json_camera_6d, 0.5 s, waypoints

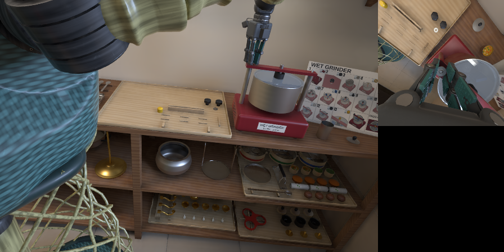R 267 -285 1010, -10 84 53, 92 -13 37, 20. Base. Camera 581, 10 -84 -54
{"arm": {"position": [0.267, -0.285, 1.010], "rotation": [-0.375, -0.526, 0.763, 0.922, -0.126, 0.367], "gripper": 0.020}, "base": [0.000, 0.000, 0.000]}

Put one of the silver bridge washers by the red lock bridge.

{"arm": {"position": [0.266, -0.279, 1.015], "rotation": [-0.397, -0.524, 0.754, 0.913, -0.138, 0.385], "gripper": 0.018}, "base": [0.000, 0.000, 0.000]}
